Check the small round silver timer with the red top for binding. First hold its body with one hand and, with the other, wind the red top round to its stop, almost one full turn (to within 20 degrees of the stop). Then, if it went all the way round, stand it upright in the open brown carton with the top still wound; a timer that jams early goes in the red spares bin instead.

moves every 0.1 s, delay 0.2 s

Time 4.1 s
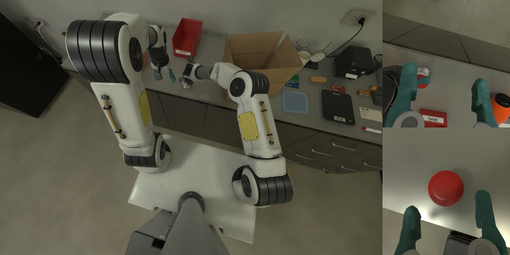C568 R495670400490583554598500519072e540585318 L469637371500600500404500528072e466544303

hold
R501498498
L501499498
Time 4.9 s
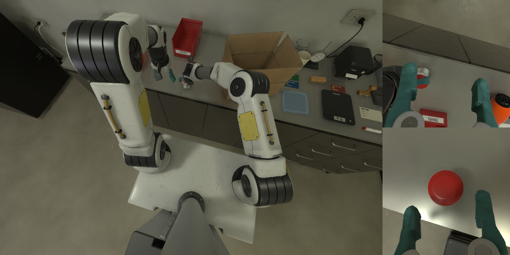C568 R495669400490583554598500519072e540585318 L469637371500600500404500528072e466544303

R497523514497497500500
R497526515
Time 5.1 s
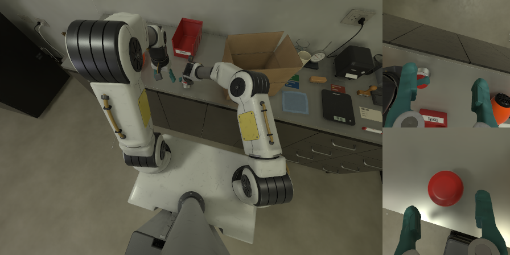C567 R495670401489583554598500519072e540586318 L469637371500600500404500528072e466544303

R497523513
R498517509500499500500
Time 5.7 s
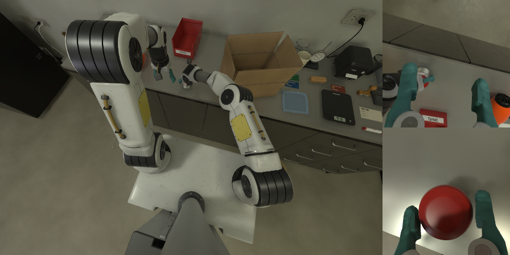C568 R493682408488586550597500523072e537605321 L469637371500600500404500528072e466544303

hold
R501499499500500500460
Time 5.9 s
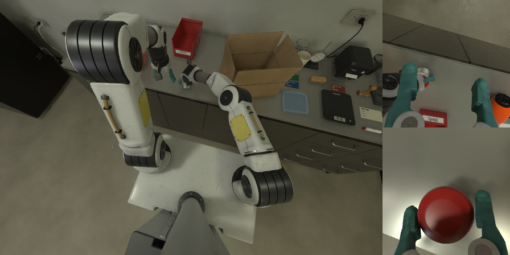C568 R493683409488585551597500523072e537606321 L469637371500600500404500528072e466544303

R501499499500500500460
R501499498500500500460
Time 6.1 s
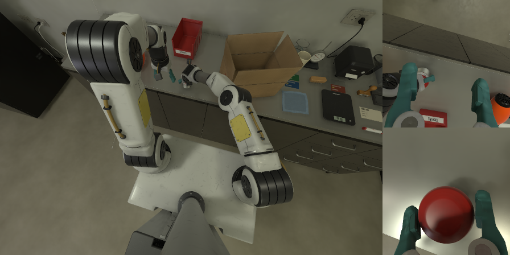C568 R493683409488585551597500523072e537606321 L469637371500600500404500528072e466544303

hold
R501498498501500500460
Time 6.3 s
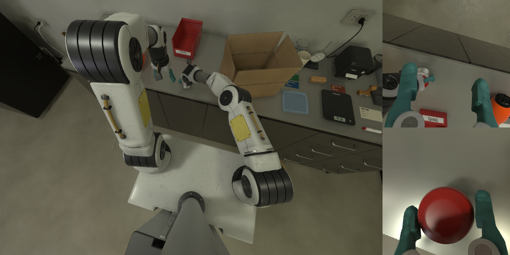C568 R493683409488585551597500523072e537606321 L469637371500600500404500528072e466544303

R501498499501500500490
R500496499500500501490 L502501503500502497500
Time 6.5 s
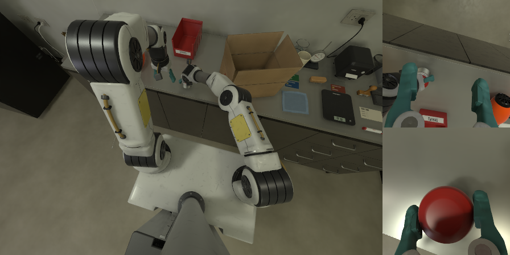C568 R493683409488585551597500523066e537606321 L469637371500600500404500528072e466544303

R500491498500500501490 L504506511499504490500
R501484499501500503500 L507509520501508483500
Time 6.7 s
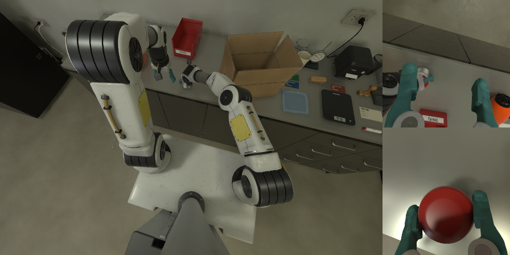C568 R493683409488585551597500523066e537606321 L469637371500600500404500528072e466544303

R502479499503499506500 L509509527504512476500
R503474499505497510500 L510507531509517471500
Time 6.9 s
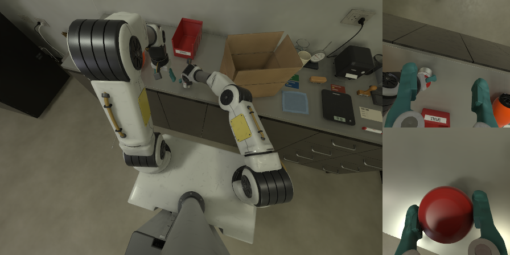C568 R493682409488585551597501523066e537605321 L470637372503600499405503530072e466545306

R505469499507497514500 L511504534515521467500e464522529
R506467499508496516500 L512500534523523467500e450526523
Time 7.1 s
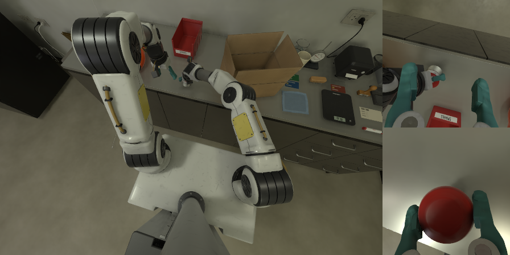C568 R493678409484583553597504523066e540601321 L472640379521598499410520538072e463548311

R506467498509495518500 L512497531528522468500e439532517
R507467497511495519500 L513496527532521469500e432541511
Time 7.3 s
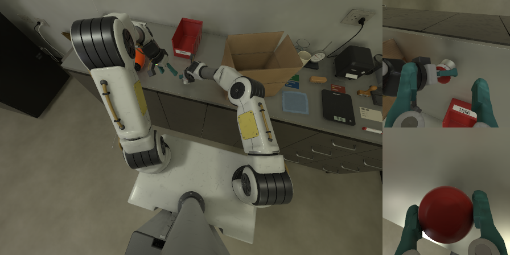C568 R494674409478580555596509525066e545595321 L474641384537593501419532549072e457552317

R508467497512495519500 L513495523536520471500e431552508
R510467496512495518500e515481492 L515497518539518473500e440560506
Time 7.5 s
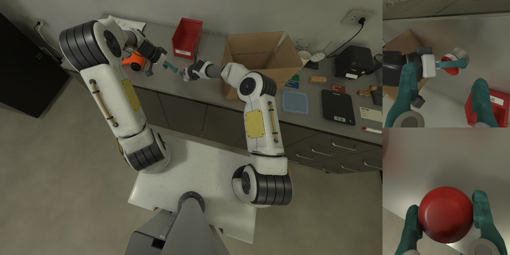C568 R495667409468574559594518528066e550589320 L476641391558581507436539566072e445558321

R513467495512496516500e513483492 L517501513540517475500e451568506
R516468492512497511500 L522507506541515477500e463576506
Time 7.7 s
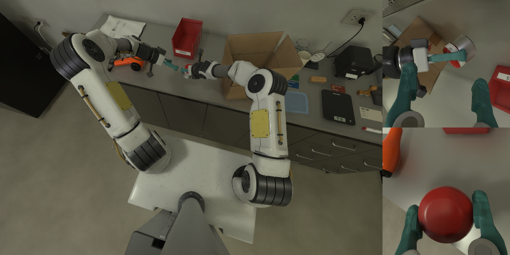C568 R497659409454561564589530535066e554585318 L480641397579560514460531586072e432568323

R519469491512498505500 L526512500541513479500e476578506
R521475489510500494500 L529515496536510482500
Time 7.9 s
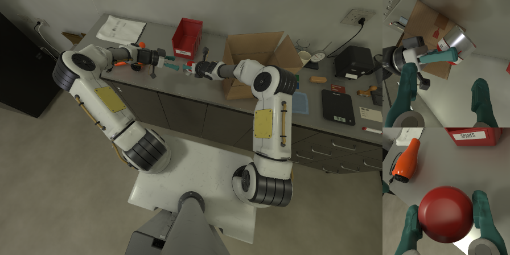C568 R499653408446550567584537540065e557580316 L483641400590541518476512596072e422581324

R521483487505503481500e496483492 L531514495528507487500e500559506
R518491487501505475500e468469480 L526510495517503492500e504542504
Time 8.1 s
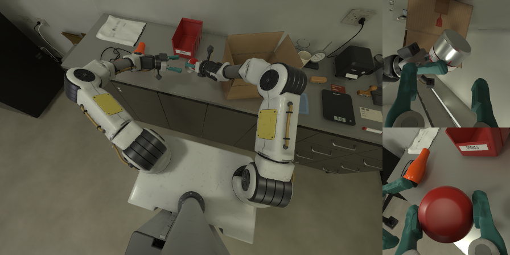C568 R502648407443544570582537543065e559576313 L486643401595526518483494598072e416596325

R514497488498505476500e453473481 L519505497509501496500
R508494493499504483500e460482486 L510501498
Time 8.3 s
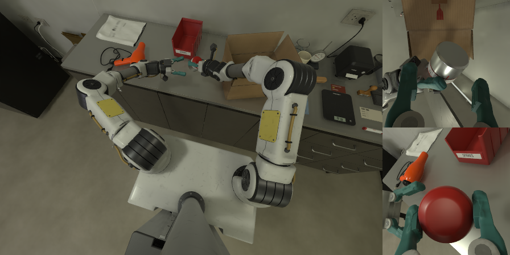C568 R507643404449545574586525544065e558570310 L494647400599508515488469594072e416607327

R504499496499503492500e483495494
L503499499
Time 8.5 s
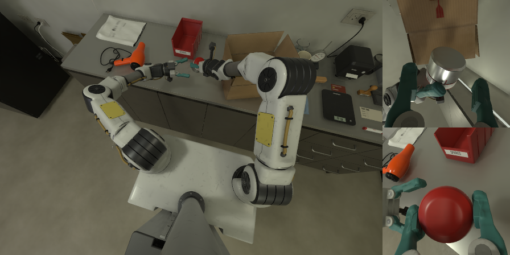C568 R510643402460553574590511541065e548564306 L498648400599503514488462592072e416613327

R502499499
hold
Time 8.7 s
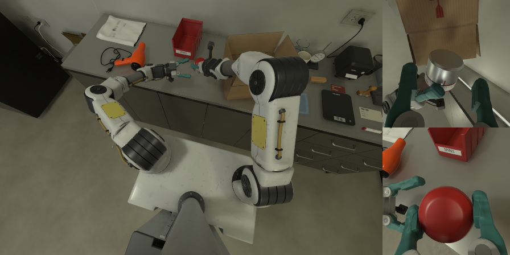C568 R511643401465557575592505539065e545562304 L499649400599503514488462592072e418614328

hold
hold
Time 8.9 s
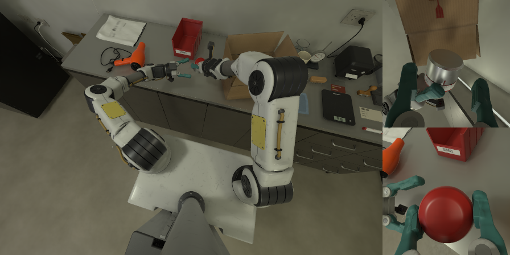C568 R511643401466557575592505539065e544562304 L499649400599503514488462592072e417614328

R499498498 L500498497
hold
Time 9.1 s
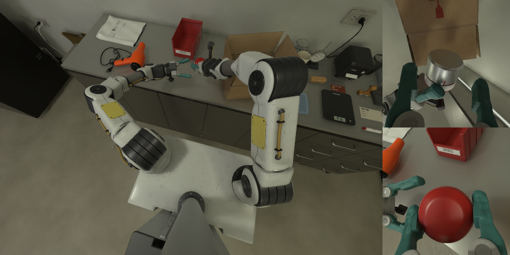C568 R511643401466557575592505539065e544562304 L499649400599503515488462592072e417614327

hold
R500499498 L501498498
